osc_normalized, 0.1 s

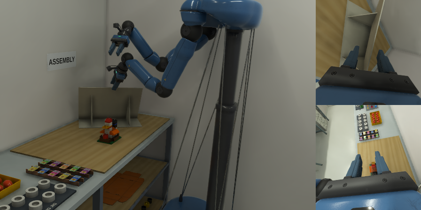R 511 244 524, 0 76 -65, 100 0 0, 37. L 609 53 293, 51 -21 -84, 53 -69 49, 50. Base. Camera -332 1851 690, 32 -91 -25, -94 -34 6

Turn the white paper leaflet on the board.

[0.000, 0.000, 0.000, 0.000, 0.000, 0.000, 0.21, 0.008, -0.027, 0.007, 0.008, -0.004, -0.031, -0.07, 0.000, 0.000, 0.000]
